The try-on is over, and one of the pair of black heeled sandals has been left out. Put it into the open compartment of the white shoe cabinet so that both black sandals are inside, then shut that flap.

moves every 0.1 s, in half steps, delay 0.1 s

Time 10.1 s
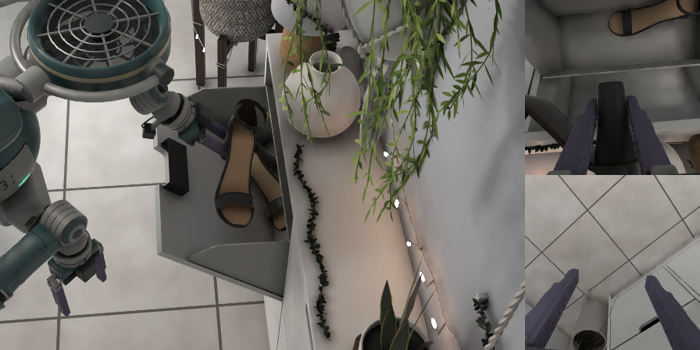C553 R429842437500600500562500578080e389788400 L495833521565576509487499599033e444776569

L480550576499502513500
L484536559498502511500
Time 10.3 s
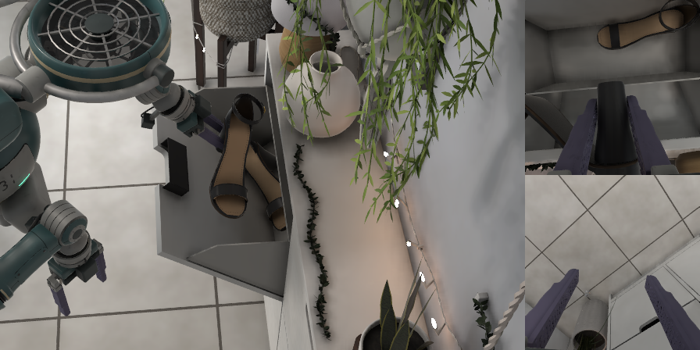C553 R429842437500600500562500578080e389788400 L493839530561579508489499599033e437770573

L491520535497502507500
L497506513
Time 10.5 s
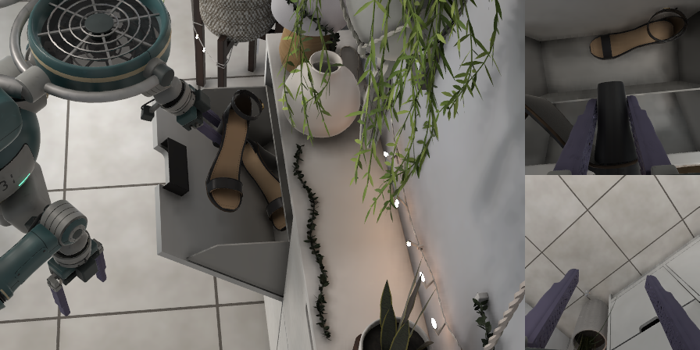C553 R429842437500600500562500578080e389788400 L492841534559581507489499599033e433768574

hold
hold
